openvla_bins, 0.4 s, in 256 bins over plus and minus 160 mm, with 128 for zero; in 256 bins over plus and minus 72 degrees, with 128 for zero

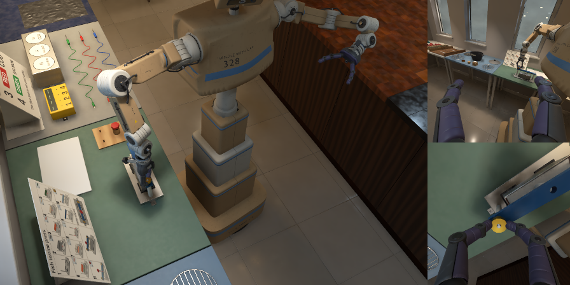R -280 157 1636, -3 62 78, 16 -77 62, 21, tips 0 -19 145, 0 19 146. L 514 -303 1643, -69 63 -35, -72 -65 25, 126, tips 0 75 146, 0 -74 147. Base. Camera 1528, 3 -62 -78

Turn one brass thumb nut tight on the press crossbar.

128 128 128 125 184 199 14 128 128 128 128 128 128 128 128 128 128 128 128 255 128 128 128 128 128 128 128 128 128
